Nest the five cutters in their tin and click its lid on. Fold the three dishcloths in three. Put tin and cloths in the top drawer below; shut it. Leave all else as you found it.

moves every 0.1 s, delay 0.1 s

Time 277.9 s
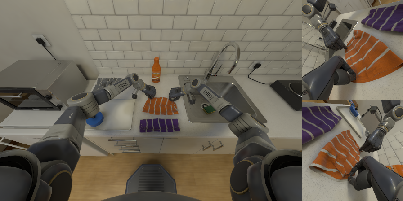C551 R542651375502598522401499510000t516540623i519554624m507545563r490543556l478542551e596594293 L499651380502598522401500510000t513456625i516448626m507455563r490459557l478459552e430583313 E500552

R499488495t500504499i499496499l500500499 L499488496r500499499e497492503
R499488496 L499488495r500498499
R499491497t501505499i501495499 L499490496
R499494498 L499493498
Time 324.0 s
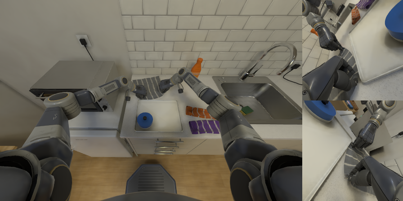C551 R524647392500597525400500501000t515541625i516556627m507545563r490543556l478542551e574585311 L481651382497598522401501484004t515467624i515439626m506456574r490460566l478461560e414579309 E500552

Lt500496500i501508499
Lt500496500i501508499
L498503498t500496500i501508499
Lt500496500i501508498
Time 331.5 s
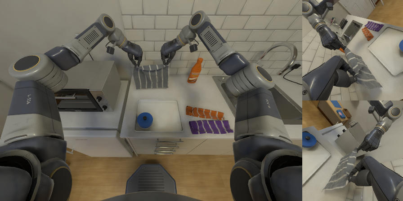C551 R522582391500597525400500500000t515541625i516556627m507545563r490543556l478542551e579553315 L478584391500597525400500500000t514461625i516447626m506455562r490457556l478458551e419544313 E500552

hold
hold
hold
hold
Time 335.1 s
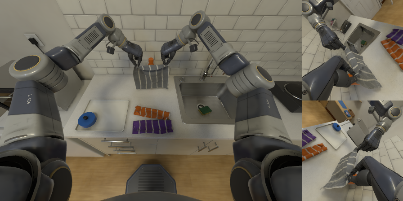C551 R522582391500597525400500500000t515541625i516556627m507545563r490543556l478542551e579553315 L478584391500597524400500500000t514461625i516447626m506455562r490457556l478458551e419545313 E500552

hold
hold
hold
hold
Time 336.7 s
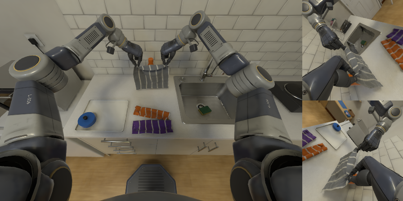C551 R522582391500597525400500500000t515541625i516556627m507545563r490543556l478542551e579553315 L478584391500597525400500500000t514461625i516447626m506455562r490457556l478458551e419545313 E500552

R500503498 L500503498
R500508498 L500507499
R501513499 L500512499
R501517499 L501516499
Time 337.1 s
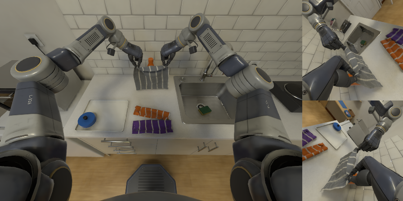C551 R522584391500597525400500500000t515541625i516556627m507545563r490543556l478542551e580555315 L478587391500597524400500500000t514461625i516447626m506455562r490457556l478458551e419545313 E500552

R501518497 L501515496
R501516494 L501512491
R501512489 L500509487
R500508484 L499507483
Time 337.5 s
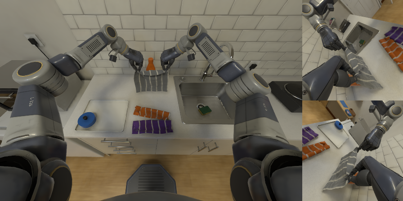C551 R522591390500597525400500500000t515541625i516556627m507545563r490543556l478542551e582560314 L479593390500597524400500500000t514461625i516447626m506455562r490457556l478458551e416549313 E500552

R500507482e512506494 L499506482e488500494
R500507483 L500506483
R500508483 L500507484
R500509483 L500510484
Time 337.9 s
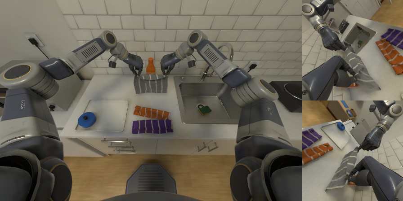C551 R523595383500597525400500500000t515541625i516556627m507545563r490543556l478542551e588563311 L478596382500597525400500500000t514461625i516447626m506455562r490457556l478458551e410549310 E500552

R500510484 L500511485
R500512484 L500512485
R500513485 L500513485
R500514485 L500513485e493503495
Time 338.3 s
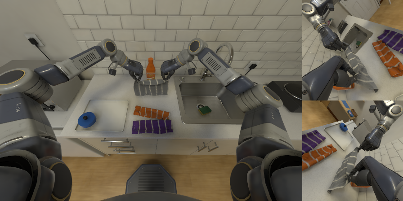C551 R523601376500597525400500500000t515541625i516556627m507545563r490543556l478542551e593568307 L478602376500597525400500500000t514461625i516447626m506455562r490457556l478458551e405552307 E500552

R500514485e507509493 L500513486
R500514485e508506492 L500512486
R500513484 L500513485
R500514484 L499513485
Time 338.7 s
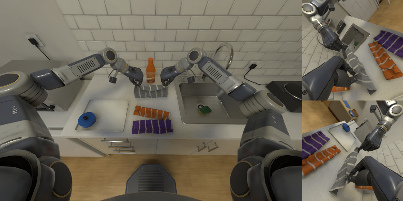C551 R523607370500597525400500500000t515541625i516556627m507545563r490543556l478542551e597572304 L478608370500597525400500500000t514461625i516447626m506455562r490457556l478458551e401553304 E500552

R500513485 L500513485
R500512486 L500512486
R500510488 L500509489
R500507492 L500506492
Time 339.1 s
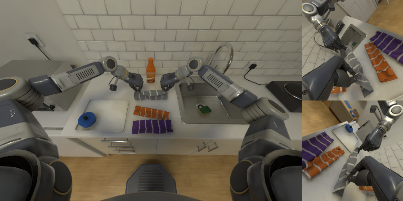C551 R523613364500597525400500500000t515541625i516556627m507545563r490543556l478542551e600576300 L478614364500597525400500500000t514461625i516447626m506455562r490457556l478458551e398555301 E500552

R500503496
R500500498 L500500498
hold
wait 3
R499499499
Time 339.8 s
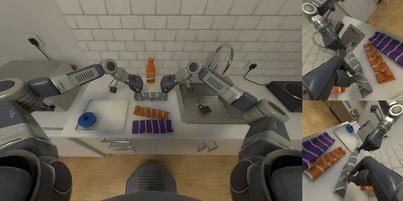C551 R523615363500597525400500500000t515541625i516556627m507545563r490543556l478542551e601578298 L478615363500597524400500500000t514461625i516447626m506455562r490457556l478458551e397556301 E500552

L499499500
hold
hold
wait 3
R500500497 L500500497
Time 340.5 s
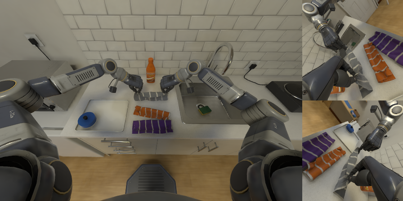C551 R522615363500597525400500500000t515541625i516556627m507545563r490543556l478542551e601578299 L478615363500597525400500500000t514461625i516447626m506455562r490457556l478458551e397556301 E500552

R500500495 L500500496
R500500492 L500500494
R500500489 L500500492
R500500488 L500500491
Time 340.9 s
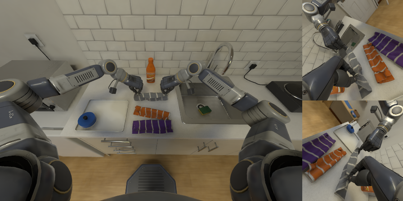C551 R522615361500597525400500500000t515541625i516556627m507545563r490543556l478542551e602578298 L478615362500597525400500500000t514461625i516447626m506455562r490457556l478458551e396556300 E500552

R500500489 L500500492
R500500492e503498498 L500500494
R500500494 L500500496
hold
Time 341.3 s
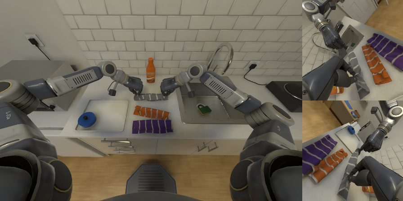C551 R522615357500597525400500500000t515541625i516556627m507545563r490543556l478542551e604579296 L478615359500597525400500500000t514461625i516447626m506455562r490457556l478458551e395556299 E500552

L500499498
hold
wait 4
R500500502 L500500503
R500501507 L500501507
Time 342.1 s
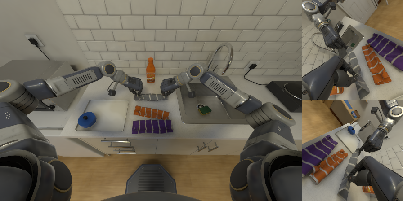C551 R522615357500597525400500500000t515541625i516556627m507545563r490543556l478542551e604579295 L478615359500597525400500500000t514461625i516447626m506455562r490457556l478458551e395556299 E500552

R500503512 L500503511e508501508
R500504517 L500504515
R500504518 L500504517
R500505517 L501506516
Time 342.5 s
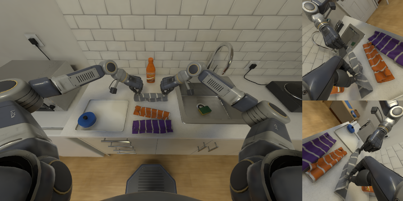C551 R522616362500597525400500500000t515541625i516556627m507545563r490543556l478542551e601579298 L478617364500597524400500500000t514461625i516447626m506455562r490457556l478458551e397557301 E500552

R500508516 L500509515
R500511514 L500512513
R500513513e490501507 L500513512
R500514513 L500513511
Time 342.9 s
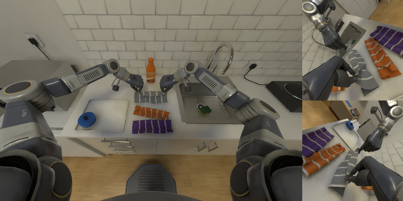C551 R522619369500597525400500500000t515541625i516556627m507545563r490543556l478542551e597580301 L478620371500597524400500500000t514461625i516447626m506455562r490457556l478458551e402561304 E500552

R500514513 L500513511
R500514513 L500514512
R500513513 L500514512
R500514513 L500513512
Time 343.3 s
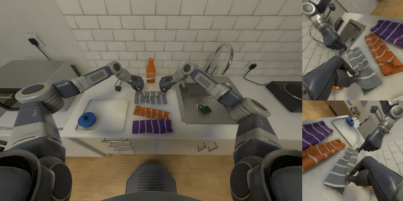C551 R522626376500597525400500500000t515541625i516556627m507545563r490543556l478542551e592582304 L478627377500597524400500500000t514461625i516447626m506455562r490457556l478458551e406567307 E500552

R500514512 L500513511e514507507
R500513511 L500513510
R500510509 L500510508
R500506506 L501506505
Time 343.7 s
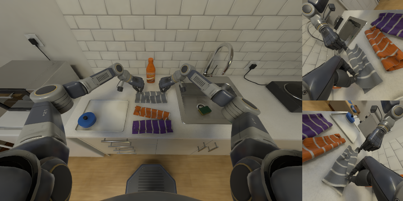C551 R522634382500597525400500500000t515541625i516556627m507545563r490543556l478542551e587583306 L478634383500597524400500500000t514461625i516447626m506455562r490457556l478458551e412570309 E500552

R500502502
L500499499
hold
hold
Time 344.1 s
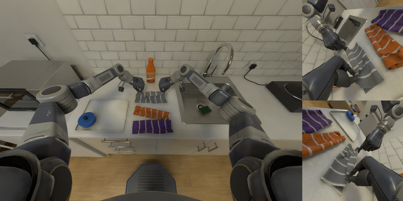C551 R522636384500597525400500500000t515541625i516556627m507545563r490543556l478542551e585584307 L478636385500597524400500500000t514461625i516447626m506455562r490457556l478458551e413571310 E500552

hold
hold
R500499501 L500500501
R500499504 L500500503
R500499507 L500499506
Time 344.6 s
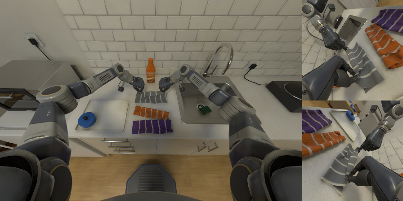C551 R522636385500597525400500500000t515541625i516556627m507545563r490543556l478542551e585584307 L478636385500597525400500500000t514461625i516447626m506455562r490457556l478458551e414572310 E500552

R500500510 L500499509
R500500512 L501500510
R500499511 L500500509
R500499507 L500499507
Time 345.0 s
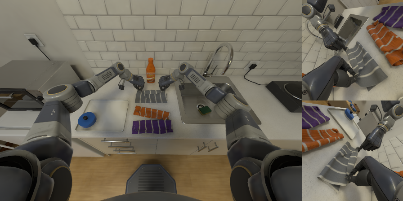C551 R522636389500597525400500500000t515541625i516556627m507545563r490543556l478542551e580582310 L478636389500597524400500500000t514461625i516447626m506455562r490457556l478458551e418572312 E500552

R500499504 L500499503
R500499501 L500499500
hold
hold
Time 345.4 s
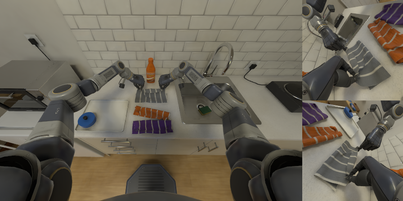C551 R522636392500597525400500500000t515541625i516556627m507545563r490543556l478542551e577581312 L478636392500597524400500500000t514461625i516447626m506455562r490457556l478458551e421572313 E500552

hold
R500502498 L500502498
R500504497 L500504498
R500507495 L500507497
R500509493 L500509496
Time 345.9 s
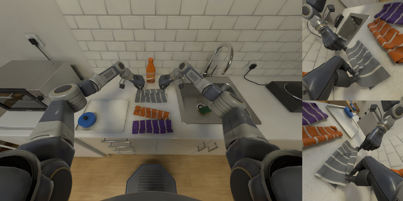C551 R522637392500597525400500500000t515541625i516556627m507545563r490543556l478542551e577582311 L478637392500597524400500500000t514461625i516447626m506455562r490457556l478458551e421573313 E500552

R500509490e505504497 L500509493
R501507488 L500507490e495502497
R500505487 L500505488
R500504486 L499504487
